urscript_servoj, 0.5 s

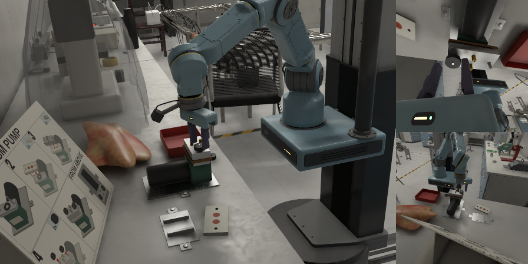R joints -50 41 -26 78 -3 78 157, 544 338 130, -1 0 -100, 37 -93 -1, 40. Torso joints 399. Camera 754 1292 570, -21 -89 -40, -96 26 -8
servoj([-0.8701, 0.7170, -0.4605, 1.3570, -0.0488, 1.3571, 2.7454])
rq_move(113)
set_torso([0.399])

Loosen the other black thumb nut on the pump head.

servoj([-1.0073, 0.7643, -0.6973, 1.4128, 0.1338, 1.3632, 3.0130])
